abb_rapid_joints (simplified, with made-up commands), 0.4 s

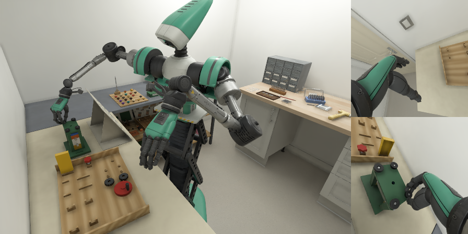R joints 36 101 -65 89 131 -32 -48, 381 -566 1030, 0 -1 -100, 97 24 0, 14, tips 6 32 122, 24 58 124, 6 64 125, -10 42 57, -22 41 51. L joints 52 45 -27 114 47 -101 36, 494 227 1234, 0 0 -100, -100 0 0, 96, tips 15 12 123, 21 -106 124, 4 -106 125, -13 -107 122, -28 -104 102. Torso joints 417. Base. Camera 874 545 1631, -73 -48 -48, -55 83 2
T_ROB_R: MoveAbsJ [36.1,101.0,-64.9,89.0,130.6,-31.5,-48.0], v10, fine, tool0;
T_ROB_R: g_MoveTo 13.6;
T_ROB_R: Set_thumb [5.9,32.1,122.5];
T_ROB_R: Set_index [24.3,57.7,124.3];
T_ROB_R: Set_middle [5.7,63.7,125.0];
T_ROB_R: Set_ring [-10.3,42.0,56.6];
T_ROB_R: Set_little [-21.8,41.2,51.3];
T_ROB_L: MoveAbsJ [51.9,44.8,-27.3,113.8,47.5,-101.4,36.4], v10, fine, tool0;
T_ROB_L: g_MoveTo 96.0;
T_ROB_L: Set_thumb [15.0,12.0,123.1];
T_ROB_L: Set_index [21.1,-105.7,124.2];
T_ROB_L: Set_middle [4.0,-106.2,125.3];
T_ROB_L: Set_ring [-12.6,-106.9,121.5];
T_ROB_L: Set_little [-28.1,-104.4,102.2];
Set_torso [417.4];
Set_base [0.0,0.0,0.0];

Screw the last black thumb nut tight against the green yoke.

T_ROB_R: MoveAbsJ [28.0,104.3,-59.8,94.9,115.7,-22.3,-21.2], v100, fine, tool0;
T_ROB_R: g_MoveTo 0.3;
T_ROB_R: Set_thumb [25.1,66.4,106.3];
T_ROB_R: Set_index [20.4,43.0,118.3];
T_ROB_R: Set_middle [5.5,43.9,115.0];
T_ROB_R: Set_ring [-10.2,43.2,55.4];
T_ROB_R: Set_little [-21.7,42.1,50.4];
T_ROB_L: MoveAbsJ [52.0,44.7,-27.4,113.8,47.4,-101.5,36.5], v10, fine, tool0;
